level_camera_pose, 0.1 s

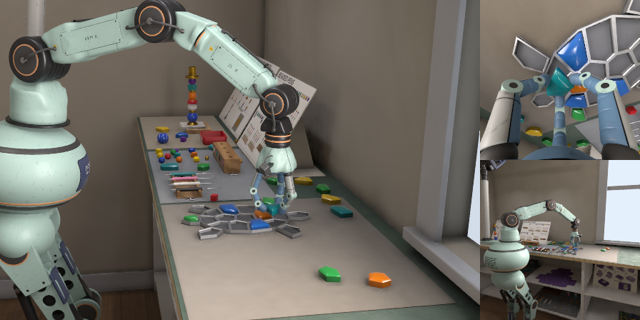R 91 512 1482, -1 100 1, -64 -2 77, 34, tips 0 -25 146, 22 13 146, -21 12 146. Base. Camera 1362, 0 26 97, 100 -2 0
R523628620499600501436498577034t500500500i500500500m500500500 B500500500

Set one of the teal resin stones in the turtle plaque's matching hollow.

R523630618499600500435499576019t500506498i492496497m507496497
